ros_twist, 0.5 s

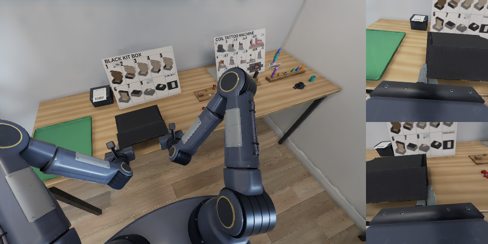R 504 -117 91, 88 0 -47, 1 -100 2, 2. L 503 111 91, 88 2 -47, 1 -100 -2, 2. Base. Camera 43 -27 746, 58 -22 -78, -36 -93 0

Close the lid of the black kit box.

right_twist: {linear: {x: 0.001, y: 0.000, z: -0.074}, angular: {x: 0.04, y: -0.30, z: 0.01}}
right_gripper: {position: 0.000}
left_twist: {linear: {x: 0.001, y: -0.001, z: -0.073}, angular: {x: -0.03, y: -0.29, z: -0.01}}
left_gripper: {position: 0.000}
cmd_vel: {linear: {x: 0.000, y: 0.000}, angular: {z: 0.000}}
